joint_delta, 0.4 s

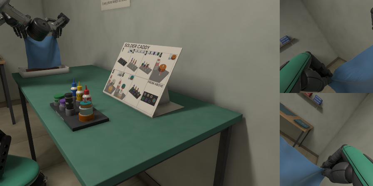R joints 35 37 -20 84 88 -57 -45, 584 -178 280, 26 40 -88, 56 68 47, 0, tips 14 46 124, 22 52 126, 2 48 126, -13 47 122, -28 49 109. L joints 17 -12 -53 104 -57 -99 65, 442 -43 284, 45 13 -88, -75 -49 -45, 0, tips 14 -44 124, 23 -51 126, 6 -49 126, -13 -47 122, -27 -49 109. Torso joints 409. Base. Camera -794 -1180 334, 93 22 -30, 24 -97 0

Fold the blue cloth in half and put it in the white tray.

R497500500500501502497501t505533482i496477489m503490495r500501500l500500500 L500502498498500500504500t505466481i495521490m499512494r500500500l500500500 B500500500
